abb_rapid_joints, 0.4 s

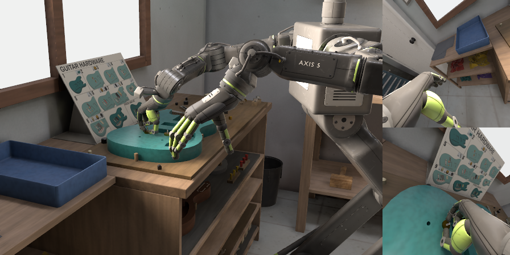R joints 78 14 -91 76 46 -99 114, 574 -100 51, 0 0 -100, 61 -79 0, 8, tips 14 31 107, 18 62 108, 6 45 62, -10 43 56, -22 42 51. L joints 68 93 -62 120 72 -64 38, 419 421 184, 0 0 -100, -99 -11 0, 96, tips 15 12 123, 21 -106 124, 4 -106 125, -13 -107 122, -28 -104 102. Torso joints 370. Base. Camera 468 1281 496, -3 -96 -29, -100 3 1
T_ROB_R: MoveAbsJ [78.2,14.1,-91.3,76.0,46.2,-99.0,114.5], vmax, fine, tool0;
T_ROB_R: g_MoveTo 7.7;
T_ROB_R: Set_thumb [14.0,30.6,106.9];
T_ROB_R: Set_index [18.2,61.6,107.8];
T_ROB_R: Set_middle [6.4,45.0,62.4];
T_ROB_R: Set_ring [-10.3,43.1,55.5];
T_ROB_R: Set_little [-21.6,41.6,50.7];
T_ROB_L: MoveAbsJ [68.1,93.2,-62.4,119.9,72.0,-64.2,38.0], vmax, fine, tool0;
T_ROB_L: g_MoveTo 96.0;
T_ROB_L: Set_thumb [15.0,12.0,123.1];
T_ROB_L: Set_index [21.1,-105.7,124.2];
T_ROB_L: Set_middle [4.0,-106.2,125.3];
T_ROB_L: Set_ring [-12.5,-106.9,121.5];
T_ROB_L: Set_little [-28.1,-104.4,102.2];
Set_torso [370.5];
Set_base [0.0,0.0,0.0];

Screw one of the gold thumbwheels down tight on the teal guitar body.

T_ROB_R: MoveAbsJ [78.3,13.8,-91.1,75.5,46.3,-99.3,114.6], vmax, fine, tool0;
T_ROB_R: g_MoveTo 13.2;
T_ROB_R: Set_thumb [13.7,26.1,106.3];
T_ROB_R: Set_index [18.2,65.6,107.8];
T_ROB_R: Set_middle [6.4,44.6,62.7];
T_ROB_R: Set_ring [-10.1,42.6,55.6];
T_ROB_R: Set_little [-21.2,41.5,50.7];
T_ROB_L: MoveAbsJ [68.1,93.3,-62.4,120.0,72.0,-64.1,38.0], vmax, fine, tool0;
